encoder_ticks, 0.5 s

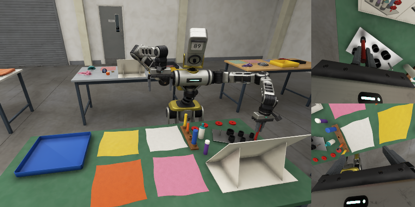R joints -17 137 36 93 -45 97 -153, 389 -299 379, 0 0 -100, 0 -100 0, 110. L joints 106 52 -113 85 101 -81 32, 497 318 123, -1 0 -100, 2 -100 0, 13. Torso joints 425. Base. Camera 1303 -429 738, -89 10 -44, 11 99 1
1856,3603,2458,3101,1536,3151,313,110,3251,2640,764,3018,3195,1127,2409,13,425,0,0,2048

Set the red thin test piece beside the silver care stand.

1856,3603,2458,3101,1536,3151,313,110,3234,2640,763,3018,3187,1144,2411,0,425,0,0,2048
